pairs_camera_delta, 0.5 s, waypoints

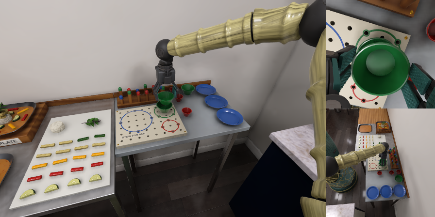R 13 -68 790, 1 78 63, 97 -16 18, 85. Base. Head -4 39. Camera 546, 0 -78 -63

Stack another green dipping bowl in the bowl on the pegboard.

position x=-6 y=+6 z=+2 rotation rx=-0.1 ry=-0.6 rz=+0.0 grip=-6 | base forward=+0 left=+0 turn_left=+0.0
